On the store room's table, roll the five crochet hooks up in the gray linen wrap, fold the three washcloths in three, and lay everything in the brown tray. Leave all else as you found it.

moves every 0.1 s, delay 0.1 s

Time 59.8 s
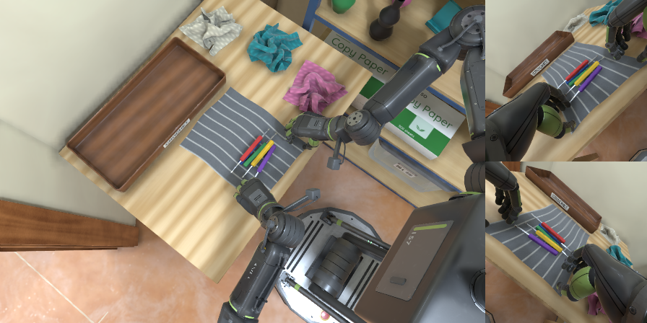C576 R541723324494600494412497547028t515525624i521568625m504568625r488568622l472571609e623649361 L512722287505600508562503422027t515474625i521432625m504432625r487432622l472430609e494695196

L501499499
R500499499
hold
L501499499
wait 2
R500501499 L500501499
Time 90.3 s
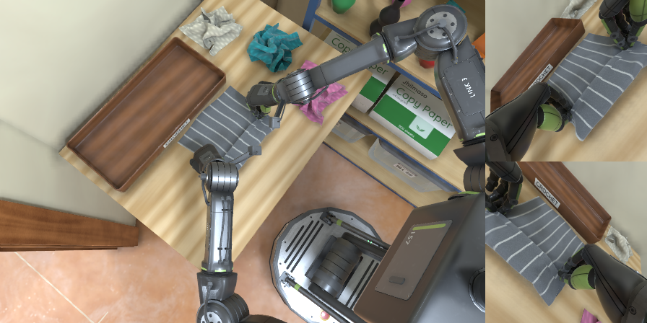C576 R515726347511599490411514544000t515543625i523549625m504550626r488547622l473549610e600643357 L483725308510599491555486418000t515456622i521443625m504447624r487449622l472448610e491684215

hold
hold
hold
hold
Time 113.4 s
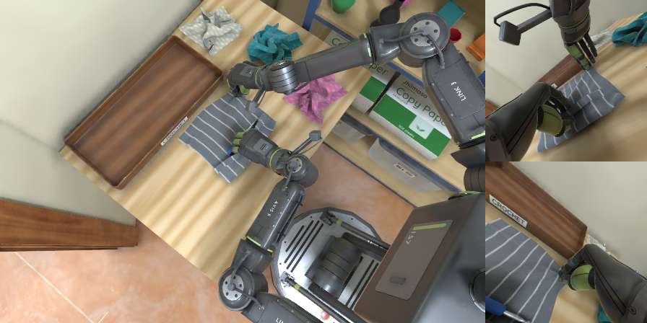C576 R498722362491600499419493559000t515542625i522549625m505548626r487547622l472549609e593646354 L507722323475595521573532440015t515468624i521439625m504438626r487441622l472439609e502692229

L502501498499500499500t500496500m500506500r500505500l500505500
Lt499496500i500505500m500505500r500505500l500505500
Lt499496500i500505500m500505500r500505500l501505500
Lt500496500i500505500m500505500r500505500l501505500
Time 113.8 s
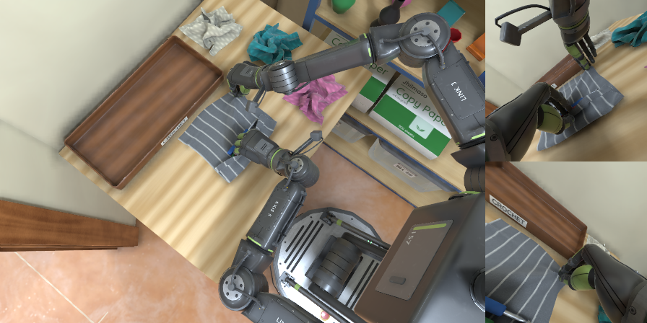C576 R498722362491600499419493559000t515542625i522549625m505548626r487547622l472549609e593646354 L507721323476595520573532440006t515464624i521444625m504443625r487446622l472444609e502692229

Lt500496500i500505500m500505500r500505500l500505500
Lt500496500i500505499m500506500l500504500
Lt500495500i500506499m500506500
Lt500493500
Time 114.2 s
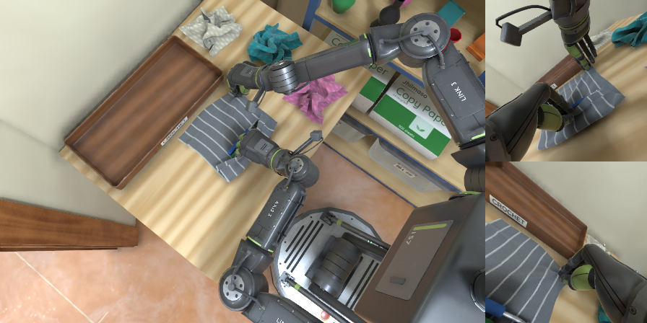C576 R498722362491600499419493559000t515542625i522549625m505548626r487547622l472549609e593646354 L507721323476595520573532440000t515461625i522448626m504449626r487452622l472450609e502692229

Lt500495499i499503499m500502499
Lt501488496i499506498m501503498
Lt502483493i498509496m501505497
Lt502481493i499511496m501506497
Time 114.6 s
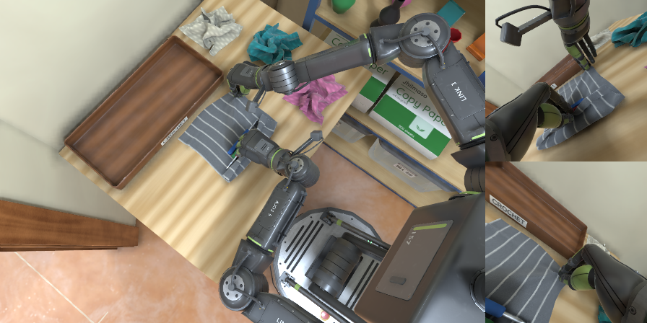C576 R498722362491600499419493559000t515542625i522549625m505548626r487547622l472549609e593646354 L507721323476595520573532440000t514461626i522449626m504451626r487453622l472451609e502692229

hold
hold
hold
hold
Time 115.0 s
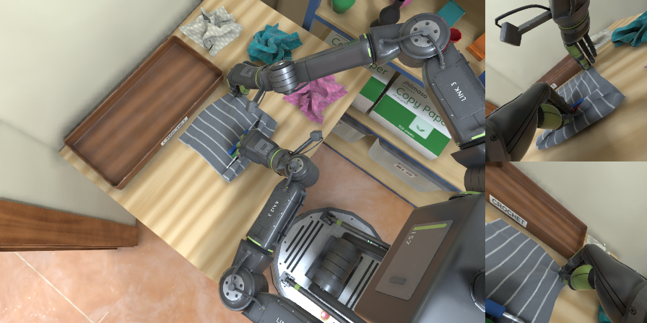C576 R498722362491600499419493559000t515542625i522549625m505548626r487547622l472549609e593646354 L507721323476595520573531440000t515461625i523451625m504451626r487453622l472451609e502692229

hold
hold
L500500499
L500498499
L500496499
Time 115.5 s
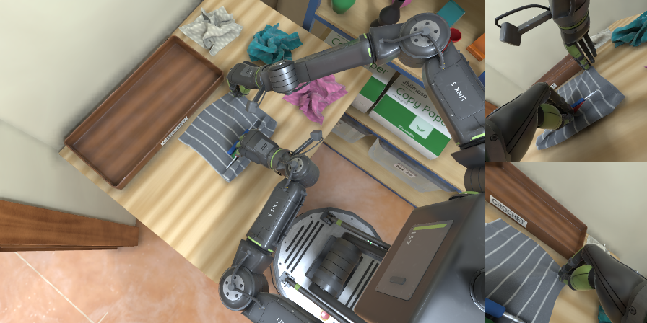C576 R498722362491600499419493559000t515542625i522549625m505548626r487547622l472549609e593646354 L507721323476595520573531439000t515461625i523451625m504451626r487453622l472451609e502692229

L500494499
L500492499
L500491499500500499500
L499491500498499497500
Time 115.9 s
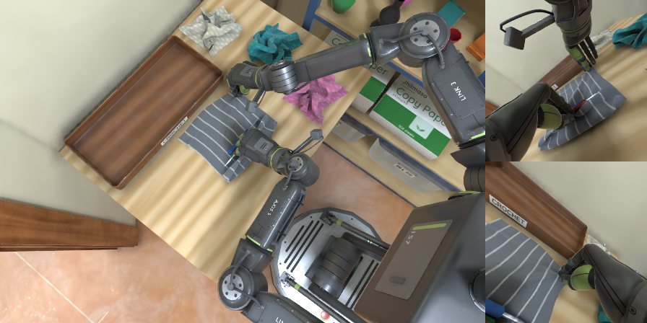C576 R498722362491600499419493559000t515542625i522549625m505548626r487547622l472549609e593646354 L507719323477595520573531439000t515461625i523451625m504451626r487453622l472451609e501691229

L498491501497499496500
L497492501496500496500
L497493501496500495500
L497494500496500495500
